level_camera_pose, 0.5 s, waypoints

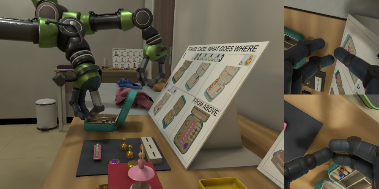R -144 188 569, 0 100 0, -74 0 67, 0, tips 0 -7 128, 12 5 129, -12 8 131. L 28 117 797, -19 96 -23, 95 23 19, 5, tips 0 12 145, 12 -18 147, -12 -2 143. Base. Camera 1040, 1 20 98, 100 -3 0
R464547392500600500426500567000t500500500i500500500m500500500 L507529449481596477595523519005t500500500i500500500m500500500 B500500500

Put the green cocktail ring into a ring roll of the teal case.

R466538396508596526439484578000t500501499i500501500m500495497
